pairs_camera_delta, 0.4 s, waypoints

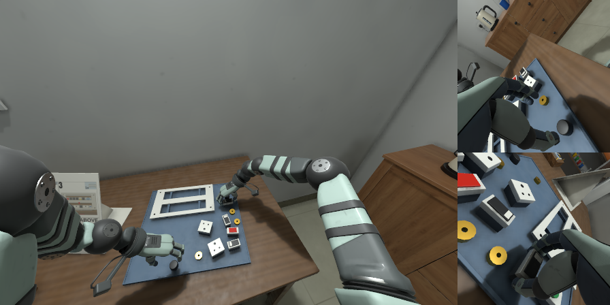R -4 229 703, 0 81 59, -98 13 -18, 38, tips 13 14 104, 19 65 105, 5 65 105, -8 34 51. L -184 321 457, 1 81 59, -97 16 -20, 56, tips 13 -5 104, 20 -73 105, 5 -74 106, -8 -34 55. Base. Camera 1412, 0 -81 -59

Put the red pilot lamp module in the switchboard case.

R: position x=+0 y=-3 z=-2 grip=-15 thumb thumb_x=+1 thumb_y=+13 thumb_z=-3 index index_x=-1 index_y=-7 index_z=-1 middle middle_x=+0 middle_y=-7 middle_z=-2 ring ring_x=+0 ring_y=+1 ring_z=-3 | L: position x=+2 y=-1 z=+1 grip=+1 thumb thumb_x=+0 thumb_y=-1 thumb_z=+0 index index_x=+0 index_y=-1 index_z=+0 middle middle_x=+0 middle_y=+0 middle_z=+0 ring ring_x=+0 ring_y=+0 ring_z=+0 | base forward=+0 left=+0 turn_left=+0.0
